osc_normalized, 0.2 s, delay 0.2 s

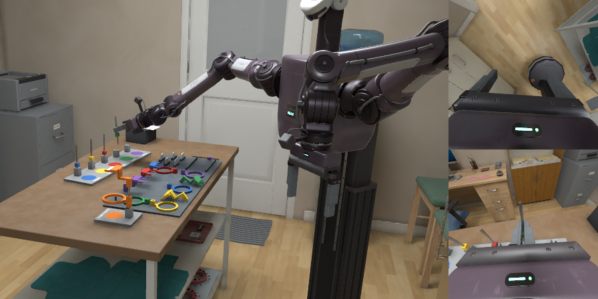R 404 -853 138, 56 -72 -40, -79 -61 0, 4. L 424 374 272, 0 0 -100, 0 -100 0, 110. Base. Camera 1118 1087 661, -53 -80 -28, -84 53 5

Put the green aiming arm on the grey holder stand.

[0.000, -0.002, -0.006, -0.017, -0.003, -0.010, 1.00, 0.000, 0.000, 0.000, 0.000, 0.000, 0.000, -1.00, 0.000, 0.000, 0.000]
